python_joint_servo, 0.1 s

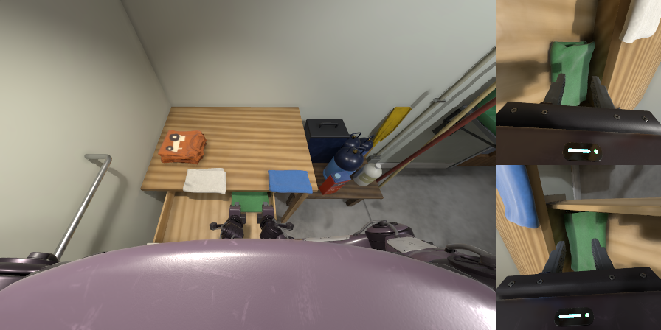R joints 22 30 -104 86 47 -52 -27, 368 -85 435, 68 0 -73, -73 0 -68, 41. L joints -6 18 -65 84 45 -34 -61, 368 54 435, 68 -1 -73, 73 -1 68, 41. Torso joints 938. Base. Head 0 58. Camera 121 0 1235, 53 0 -85, 0 -100 0
right.servo_j([0.392, 0.516, -1.807, 1.498, 0.820, -0.904, -0.465])
right.gripper.move(0.041)
left.servo_j([-0.104, 0.319, -1.126, 1.458, 0.789, -0.587, -1.057])
left.gripper.move(0.041)
torso.move(0.938)
base.move(0.000, 0.000, 0.000)
head.move(0.000, 1.012)

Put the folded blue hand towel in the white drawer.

right.servo_j([0.429, 0.565, -1.869, 1.588, 0.971, -0.916, -0.554])
left.servo_j([-0.099, 0.298, -1.165, 1.508, 0.903, -0.583, -1.138])
